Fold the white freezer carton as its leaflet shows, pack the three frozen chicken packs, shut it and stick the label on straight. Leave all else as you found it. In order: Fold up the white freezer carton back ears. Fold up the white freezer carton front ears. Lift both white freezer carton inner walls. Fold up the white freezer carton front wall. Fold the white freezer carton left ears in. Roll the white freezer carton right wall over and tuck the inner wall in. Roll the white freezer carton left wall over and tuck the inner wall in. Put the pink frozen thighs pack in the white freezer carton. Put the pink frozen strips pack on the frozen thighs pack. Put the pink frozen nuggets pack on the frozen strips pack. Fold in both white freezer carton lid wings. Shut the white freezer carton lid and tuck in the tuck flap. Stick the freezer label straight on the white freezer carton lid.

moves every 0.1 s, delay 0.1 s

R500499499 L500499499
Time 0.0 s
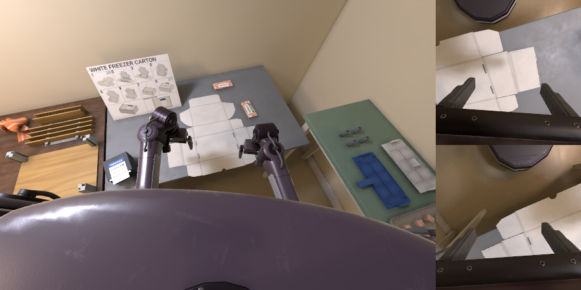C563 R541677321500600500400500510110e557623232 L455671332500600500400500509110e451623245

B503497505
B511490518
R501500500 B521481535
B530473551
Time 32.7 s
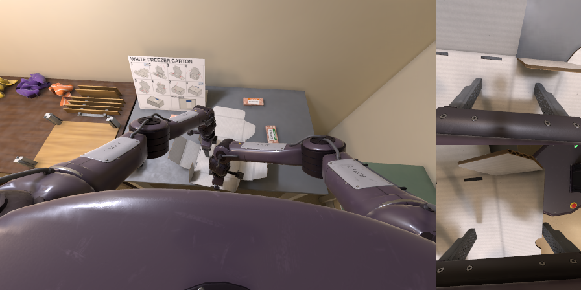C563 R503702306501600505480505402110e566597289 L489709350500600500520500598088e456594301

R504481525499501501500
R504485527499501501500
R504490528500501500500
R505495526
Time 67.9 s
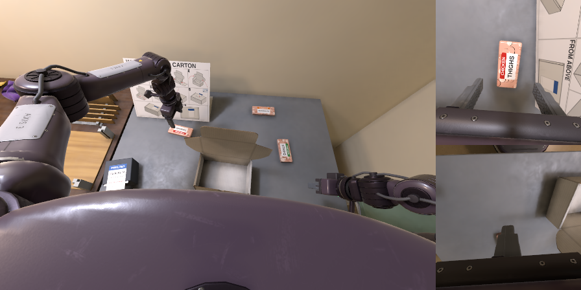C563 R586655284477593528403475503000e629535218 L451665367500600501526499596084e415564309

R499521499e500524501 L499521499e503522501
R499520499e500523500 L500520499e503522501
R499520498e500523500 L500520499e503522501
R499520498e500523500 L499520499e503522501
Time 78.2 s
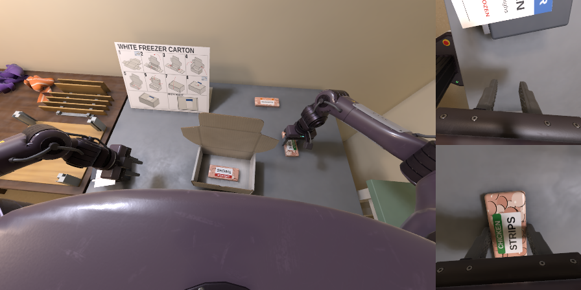C563 R586674337500600500400500503057e611578273 L424653300525596511509486599036e370550238

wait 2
R501494499500500500490
R501487498
R500476496
R499469490501498499500
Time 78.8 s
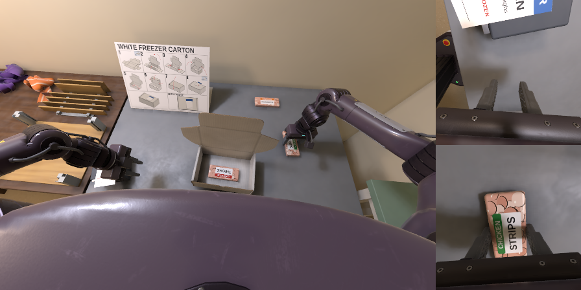C563 R586672337500600500400500503057e612577273 L424653300525596511509486599036e370550237

R498474474503494498500
R495485458503491497500
R491491449503488497500
R487491447501485498500e517488472
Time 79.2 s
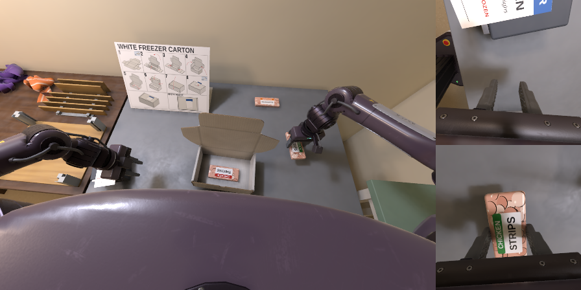C563 R585662326503600504400503495057e620572263 L424653299525596511509486599036e370550237

R480489448499481501500e513487477
R472486452496479503500e508491486
R464483457494477506500
R458481463494475508500e500495504
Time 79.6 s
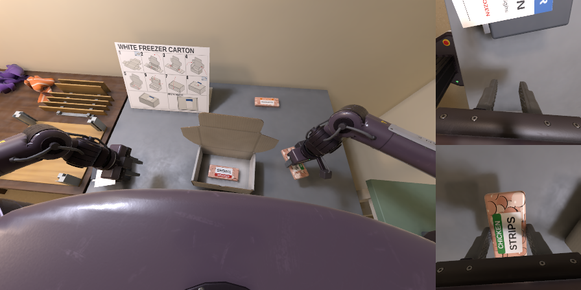C563 R576657305502600504405503469057e626567253 L424653300525596511509486599036e369550238

R452481472494474510500e495494517
R447481480494473510500e490493531 Le500503501
R444484489496473509500e482491544
R443488496499474507500e475485552
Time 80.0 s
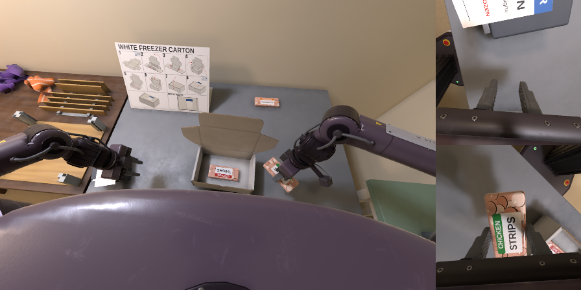C563 R556649292489599494425487435057e624565260 L424653300525596511509486599036e369551238

R443492502501475504500e464485558
R445496507503476501500e454488558
R447501511506478498500e443487556
R449504513507480495500e436485551
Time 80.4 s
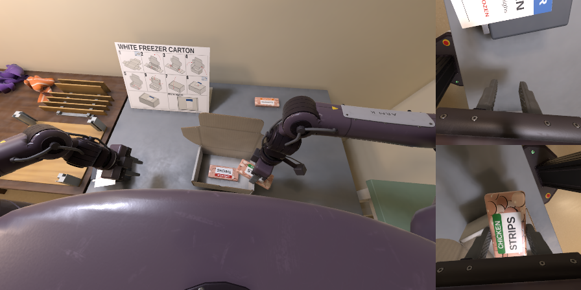C563 R531646293486598489456484412057e609559283 L425653300525596511509486599036e370551238

R455506514507483494500e434488540
R462509513507486494500
R475518509506490496500
R486528505504495497500
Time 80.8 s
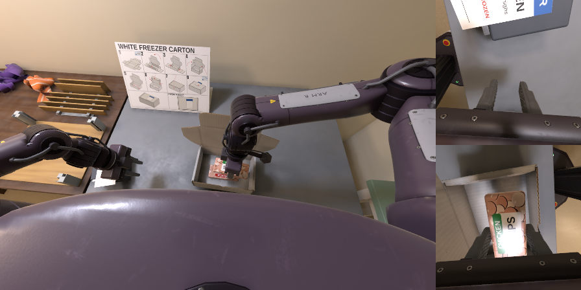C563 R512649299498600497480496402057e582555301 L425653300525596511509486599036e370551237

R495536502502498499500
R500538499
R501530499
R500519499500500500521
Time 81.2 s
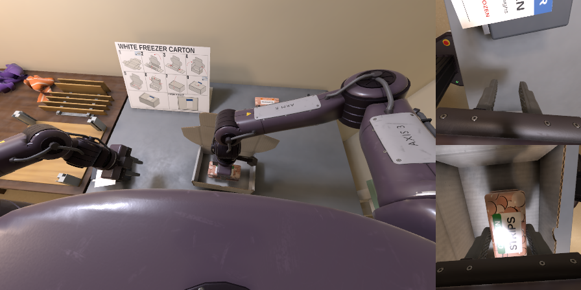C563 R508664301500600500485500401057e574563303 L425653300525596511509486599036e370551237

R500509499
hold
hold
hold
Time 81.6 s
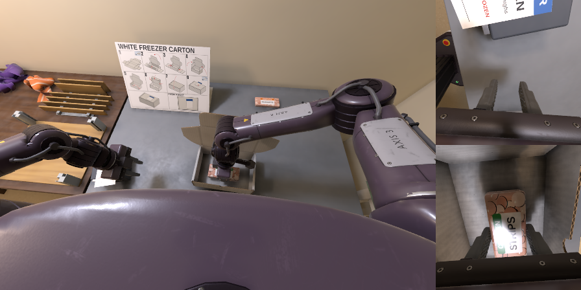C563 R507669301500600500485500401062e573566302 L425653300525596511509486599036e370551237

hold
hold
hold
R501489498 L488485500
R501476498 L475470501
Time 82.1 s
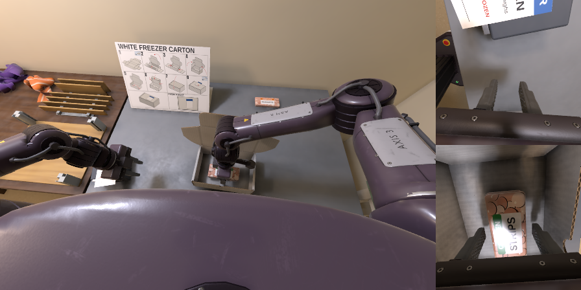C563 R507669301501600500485500401078e573566302 L425653300525596511509486599036e370551237

R501461499 L467461502
R505452498501502501460e511465503 L463457502
R521458496501508503460e529465496 L462455502
R538470494501514505460 L462455503e501489491
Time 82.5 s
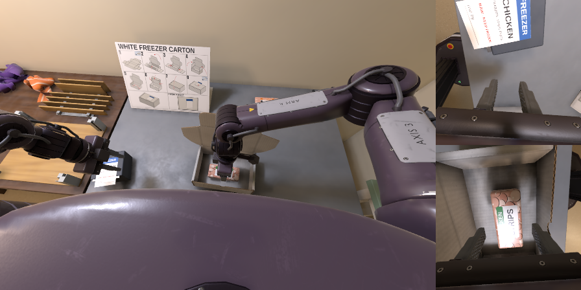C563 R508654301500600501484501401078e576557303 L411638301525596512509486599036e372551225

R551480492501520507460 L464456503
R557485490501523508460 L466458502
R558486488500524507460 L467460502e502471504
R557485489500525507462 L470465502e501463505
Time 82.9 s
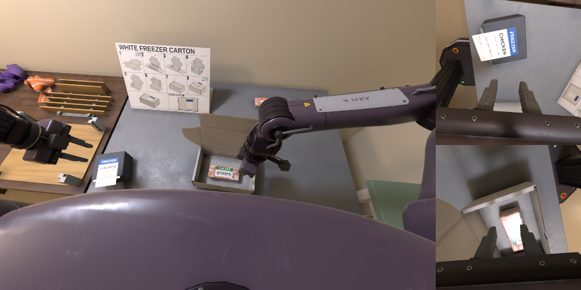C563 R528645297491599504457499410038e604551290 L394619302525596511509486599036e373549221

R556485489500526507500 L478475502e501473507
R556486489499526507500 L490487502e500489504
R557486488499526506500 L498496500500500500500e500496504
R558485488499527506500 Le499500501
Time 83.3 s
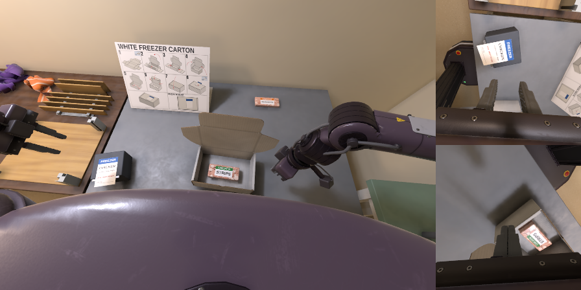C563 R552637293482598509427492432000e628548255 L385608304525596511509486599036e373537222

R558485487499526506500
R559485488499525505500
R559486488500524505500
R558486489501522505500e480508439
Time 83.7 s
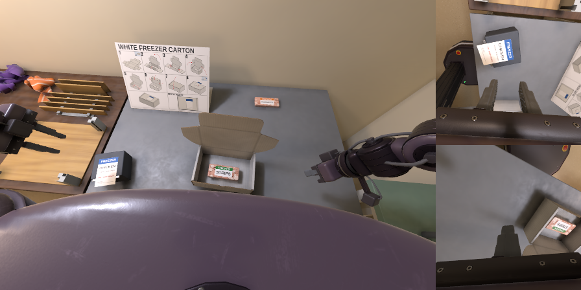C563 R577631288478596516407484466000e630551216 L385608304525596511509486599036e373537223

R555487489501519505500e481504455
R551487491501517505500e483494466
R541490492501513503500e489488479
R528493494501509502500e494491487
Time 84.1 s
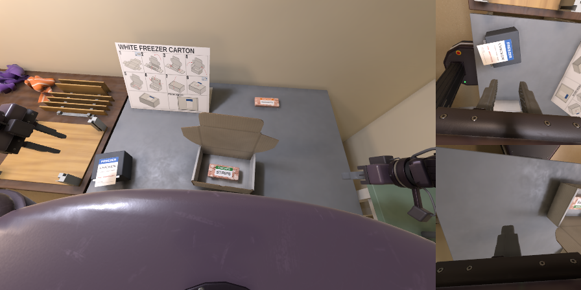C563 R601625284476594524403476494000e622551194 L385608304525596511509486599036e373537223

R514496497501505501500e497497493
hold
hold
hold
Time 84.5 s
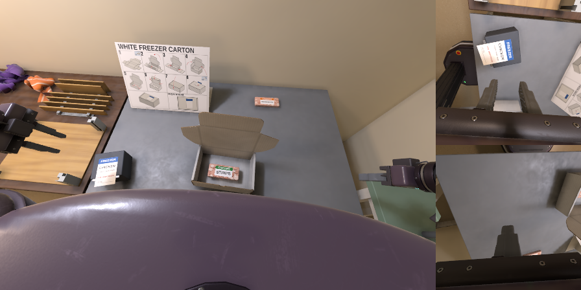C563 R609623283476593527403475503000e620549191 L385608304525596511509486599036e373537223

hold
R500499499
B500499498
B501496491
B502491480
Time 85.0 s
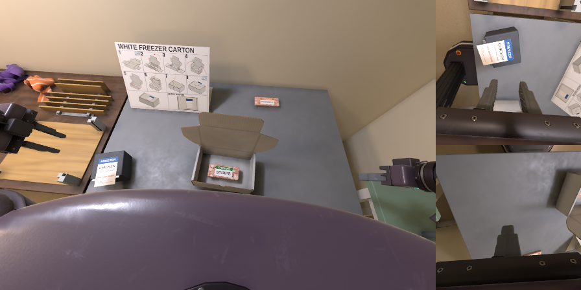C563 R609623283476593527403475502000e620549191 L385608304525596511509486599036e373537223

B502486468
B503481457
B504477448
B504474441
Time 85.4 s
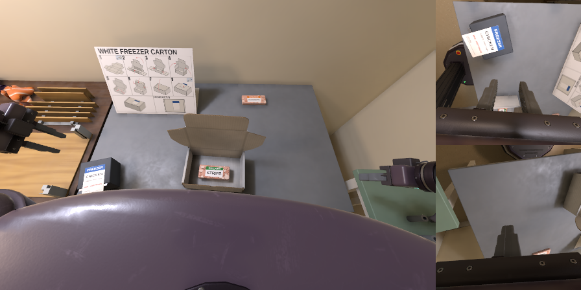C563 R609622283477593527403475502000e621549191 L385608304526596511509486599036e374537223

B503471434
B504469428
B504467425
B504466423
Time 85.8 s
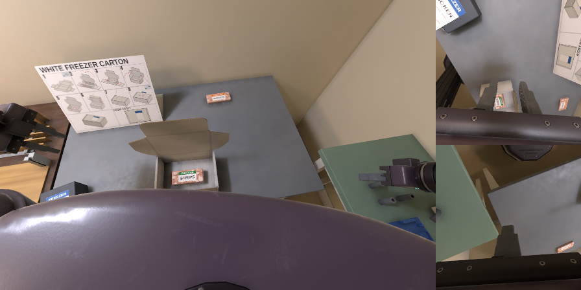C563 R609623282477593527403475502000e620549190 L385608304526596511509486599036e373537223

L501499499 B504466423
B504467425
B504469428
B503471433
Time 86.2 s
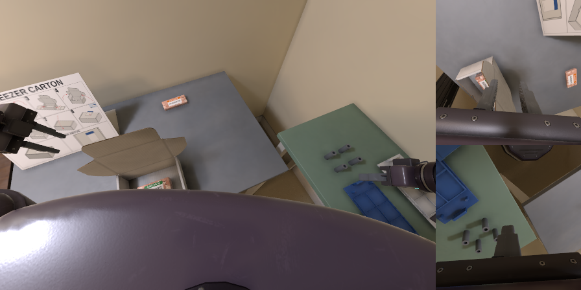C563 R609623282476593527403475502000e619549190 L385608304525596511509486599036e372537223

B503474439
B503477447
B503481456
B503485467
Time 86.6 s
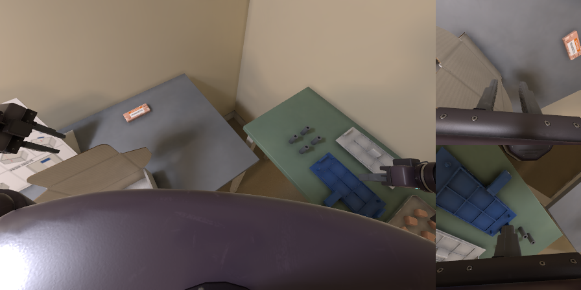C563 R608623282476593527403475502000e619549190 L385608304525596511509486599036e372537223

B502490478
B501495489
R498499499
hold
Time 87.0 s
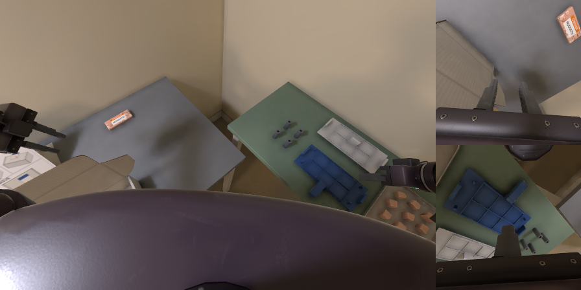C563 R608623282476593527403474502000e619549190 L384608304525596511509486599036e372537223

hold
hold
hold
hold
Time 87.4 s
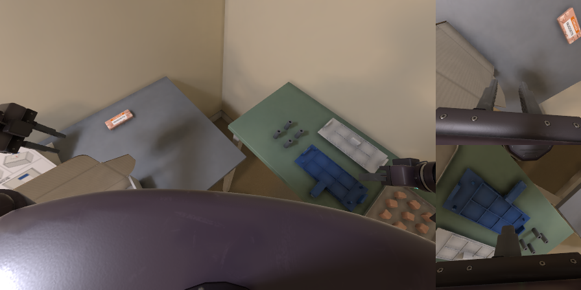C563 R609623283476593527403475502000e620549191 L385608304525596511509486599036e373537223

hold
hold
hold
hold
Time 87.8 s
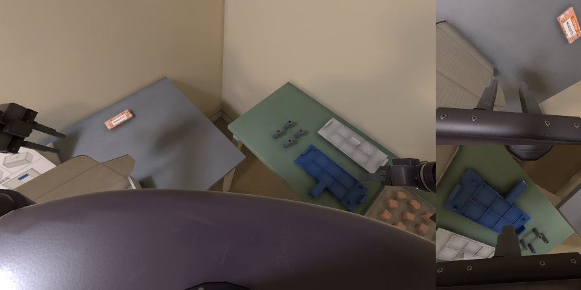C563 R609623283476593527403475502000e620549191 L385608304525596511509486599036e373537223

R500502499 L500502499
R500509499e500509500 L500509499e500509500
R500518499e500519500 L500517499e500519500
R500523499e500523500 L500522499e500524500
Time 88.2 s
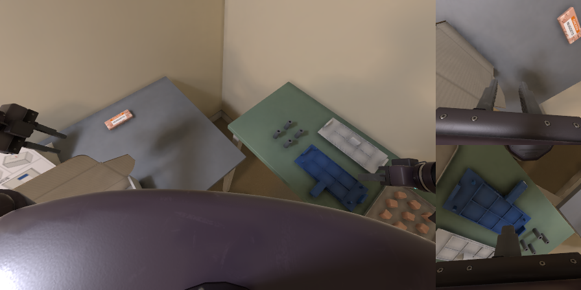C563 R609623283476593527403475502000e620549191 L385609304525596511509486599036e373537223

R500524499e500523500 L500524499e500523500
R500522499e500523500 L500523499e500522500
R501517499e500522500 L501516499e500521500
R501509498e500513500 L501508499e500513500
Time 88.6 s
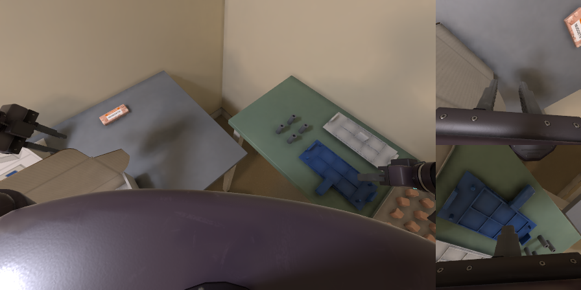C563 R609624283476593527403475502000e620549191 L385609304525596511509486599036e373537223

hold
R500499499
hold
hold
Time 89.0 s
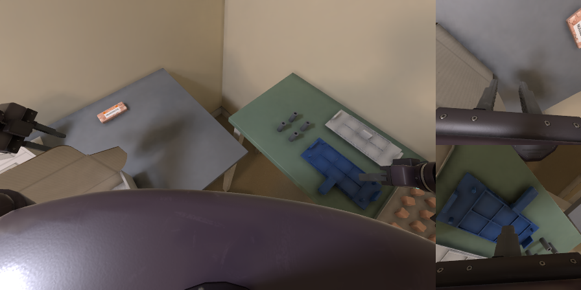C563 R609623283476593527403475502000e620549191 L385608304525596511509486599036e373537223

R499483499e499492499 L498509515504512502540e498493515
R499467498e498485497 L496518532508525504540e495491530
R498466498500501500500e498484497 L495522541509532505540e494498538
R498473499e498487498 L494522544511535506540e495509540
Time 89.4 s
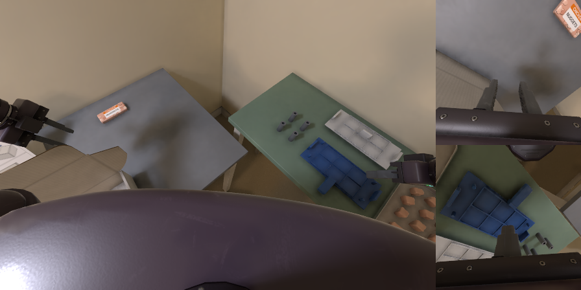C563 R609614283477593528403475502000e619546190 L384613313525596512533480592036e371535230

R499485499e499493499 L495520542511535506540
R500495499500500500500 L495516540511534506530
L495512538511533506500
L495510536511533506500
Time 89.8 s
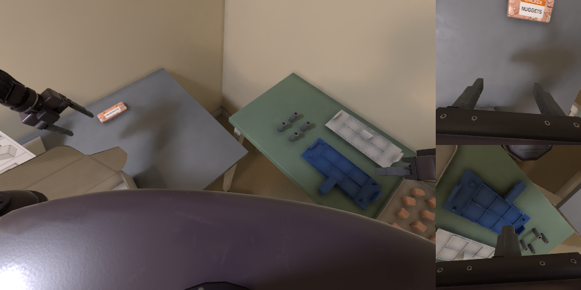C563 R608608282477593527403475503000e619542189 L382622332524596515576472558084e370543247

L494508535511533506500
L494507534510533507500
L495507533509533508500e511519534
L496507532509534508500e512510537
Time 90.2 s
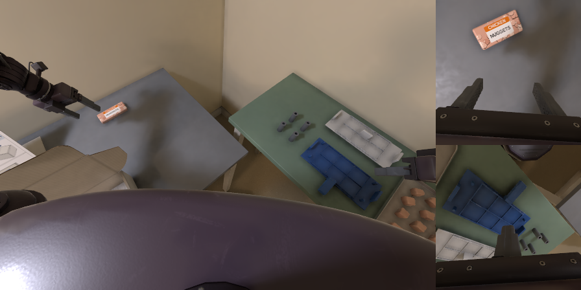C563 R608608282477593528403475503000e619542189 L379626347523596517596475510084e372554261

L497507532508534508500e515503537
L497508531507533509500e517498539
L498508529506532509500e519493539
L498508527505531508500e523491540
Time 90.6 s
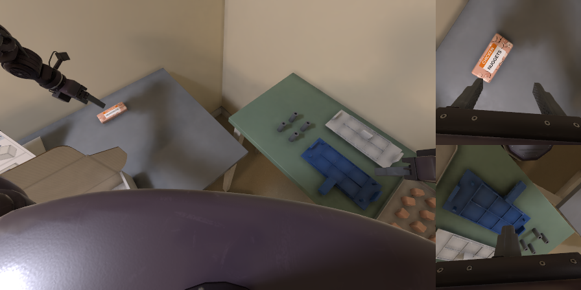C563 R608608282477593527403475503000e619542189 L377630362520596517591488459084e379556277

L499508524503528508500e528491538
L499507520502524507500e530492536
L499503513502516505500e521495524
L499501505502508503500e511499512
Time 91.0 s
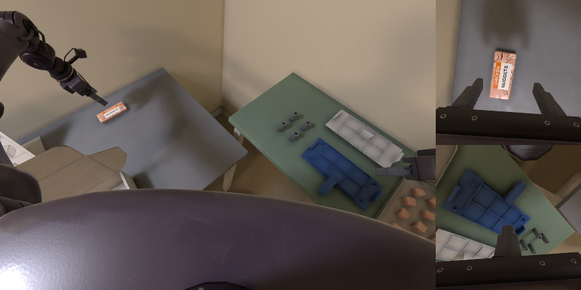C563 R608608282477593527403475503000e618542188 L377633372516598513568498427084e390552293

Re500498502 L499501499e505501505
L499501498e502501503
L500500498500500500500e501501503
Le502500503
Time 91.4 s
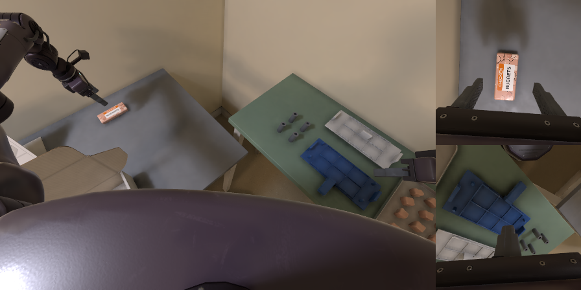C563 R608609282477593528403475503000e618543189 L377634373516598514565500424084e393552296

L501499499
hold
R500501498e501501502 Le501501501
R500505499e501505502 L501504498e501505501
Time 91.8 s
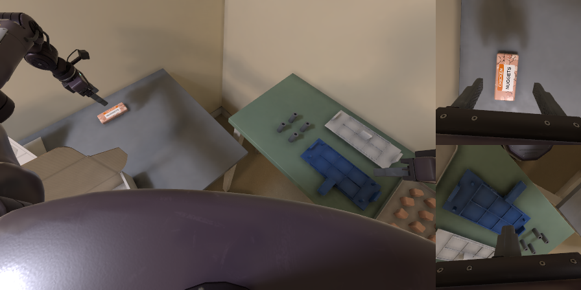C563 R608609282477593527403475503000e618543189 L376634373516598514565500424084e393552296

R500512499e501513502 L500512498e502512502
R500519499e501516502 L500520498e503518503
R501521499e501515502 L501520499e503519503
R501518499e501515502 L501517499e502517502
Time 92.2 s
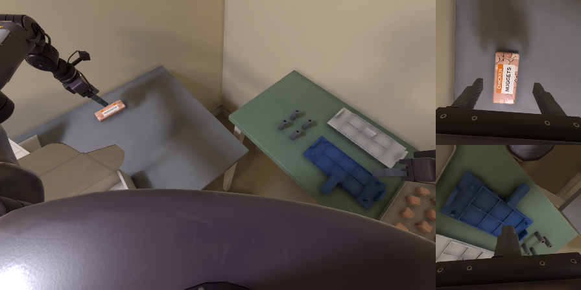C563 R608610282477593528403475503000e618542189 L376635373516598514565500424084e393552296

R500515498e501515502 L501515499e502516502
R500514499e501516502 L500514498e502516503
R500515499e501516502 L500513498e502516502
R500511499e501516502 L500511499e502514502
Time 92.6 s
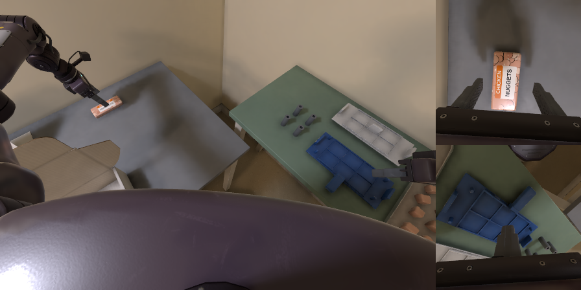C563 R608610282477593528403475503000e618542189 L376635373516598514565500424084e393552296

Re501513502 L501504499e501509502
R500500499 Le501504502
hold
hold
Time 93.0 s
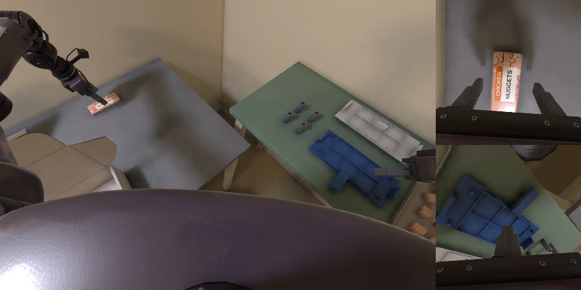C563 R608608282477593528403475503000e618543188 L377633373516598514565500424084e392552296

hold
L497507498
L495513498500499500500e506504506
L496516498e505504505
